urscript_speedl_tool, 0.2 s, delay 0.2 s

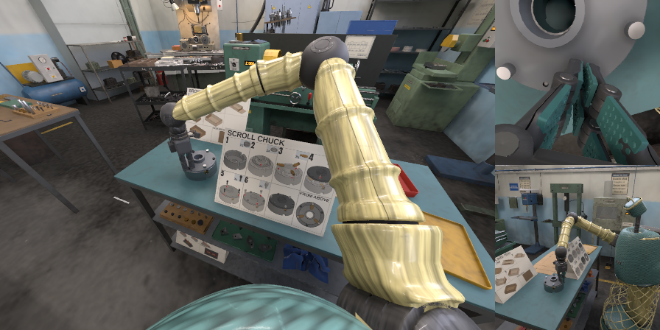R -263 471 558, -2 100 1, 51 2 -86, 3. Base. Head -20 40. Camera 555, 0 64 77, 100 0 0

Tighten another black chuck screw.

speedl(in_tool([0.000, 0.000, 0.005, 0.03, 0.02, 1.91]), a=5)
rq_move(255)
set_base([0.000, 0.000, 0.00])
set_head([0.00, 0.00])
